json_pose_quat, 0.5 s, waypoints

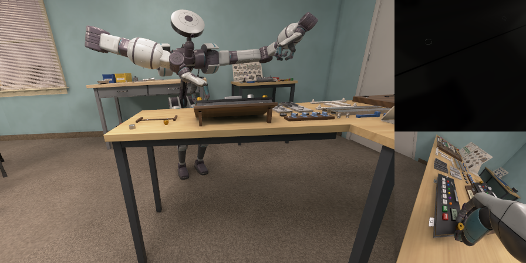R 638 -91 813, 4 2 -100, 75 66 4, 22, tips 22 37 153, 34 79 154, 9 79 155. L 521 570 1019, -1 0 -100, 33 94 0, 4, tips 25 -41 134, 26 -75 135, 9 -54 93. Base. Camera 1579 -406 969, -91 28 -31, 31 95 -5
{"right": {"position": [0.638, -0.091, 0.813], "rotation": [0.012, 0.411, 0.911, 0.017], "gripper": 0.022, "thumb": [0.022, 0.037, 0.153], "index": [0.034, 0.079, 0.154], "middle": [0.009, 0.079, 0.155]}, "left": {"position": [0.521, 0.570, 1.019], "rotation": [0.004, -0.166, -0.986, -0.001], "gripper": 0.004, "thumb": [0.025, -0.041, 0.134], "index": [0.026, -0.075, 0.135], "middle": [0.009, -0.054, 0.093]}, "base": [0.000, 0.000, 0.000]}

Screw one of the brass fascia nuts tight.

{"right": {"position": [0.638, -0.091, 0.812], "rotation": [0.011, 0.412, 0.911, 0.018], "gripper": 0.014, "thumb": [0.022, 0.038, 0.153], "index": [0.034, 0.073, 0.154], "middle": [0.009, 0.071, 0.155]}, "left": {"position": [0.521, 0.570, 1.018], "thumb": [0.025, -0.040, 0.134], "middle": [0.009, -0.055, 0.092]}}
